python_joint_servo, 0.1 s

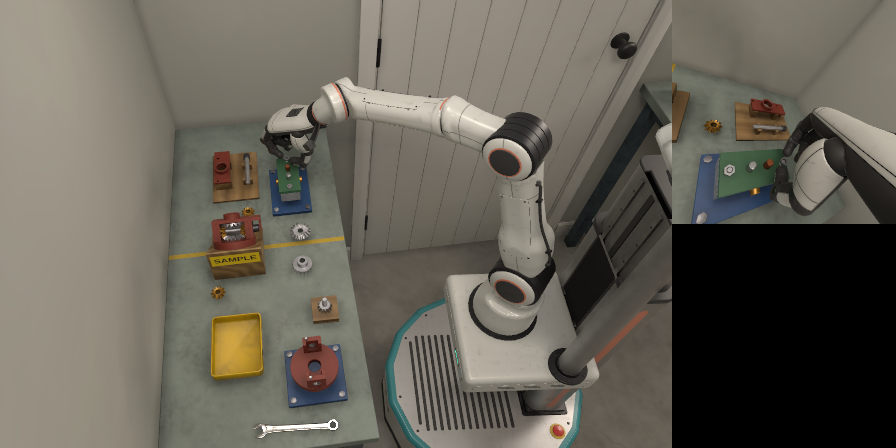R joints 39 12 98 2 36 -24, 596 -375 73, 5 -1 -100, 85 -52 5, 9, tips 25 45 155, 25 88 157, 9 62 105, -14 57 94, -31 56 85. Torso joints 349. Base. Camera 503 617 1147, -2 -59 -81, -100 4 0
arm.servo_j([0.679, 0.206, 1.705, 0.029, 0.633, -0.419])
arm.gripper.move(0.009)
arm.move_thumb(0.025, 0.045, 0.155)
arm.move_index(0.025, 0.088, 0.157)
arm.move_middle(0.009, 0.062, 0.105)
arm.move_ring(-0.014, 0.057, 0.094)
arm.move_little(-0.031, 0.056, 0.085)
torso.move(0.349)
base.move(0.000, 0.000, 0.000)

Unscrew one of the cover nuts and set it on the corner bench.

arm.servo_j([0.679, 0.206, 1.705, 0.026, 0.634, -0.420])
arm.gripper.move(0.004)
arm.move_thumb(0.025, 0.050, 0.155)
arm.move_index(0.025, 0.084, 0.156)
arm.move_little(-0.030, 0.056, 0.085)
